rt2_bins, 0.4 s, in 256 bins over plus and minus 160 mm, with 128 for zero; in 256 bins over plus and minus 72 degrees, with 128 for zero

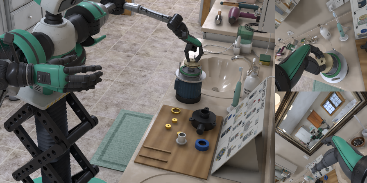R 426 -334 585, 31 95 -4, 95 -31 6, 96, tips 15 -12 123, 21 106 124, 4 106 125, -13 107 122, -28 104 102. L 403 571 223, -1 0 -100, -74 -67 0, 25, tips 15 -27 124, 24 -66 125, 6 -69 125, -10 -42 56, -22 -41 51. Base. Camera 1015 -1106 1077, -41 75 -51, 87 50 4

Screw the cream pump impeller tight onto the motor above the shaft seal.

0 128 128 128 128 128 128 0 128 128 128 128 128 128 128 128 128 128 128 128 128 128 128 128 126 123 129 126 128 227 127 128 128 128 128 128 128 128 128 128 128 128 128 128 128 128 128 128
